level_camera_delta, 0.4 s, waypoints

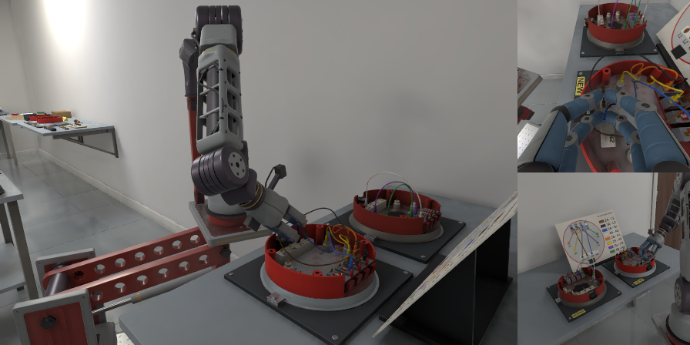R 69 327 697, 56 67 49, 67 -2 -74, 0, tips 18 -8 147, 18 8 147, -18 8 147, -18 -7 147. Base. Camera 414, -1 27 96, 100 2 0

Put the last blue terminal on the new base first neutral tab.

R500507499500500500501t500500500i500500500m500445443r500554444 B500500500
